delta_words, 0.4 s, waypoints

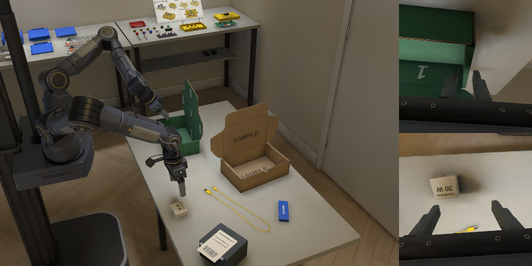R -100 991 1150, 7 100 3, -42 0 91, 90. L -179 998 1678, 55 82 17, -30 0 95, 24. Base. Camera 1085, -1 55 84, 100 2 0

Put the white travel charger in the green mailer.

R right 1 down 26 near 44 tipnear 2 ccw 1 tipleft 4 L right 0 B500500500
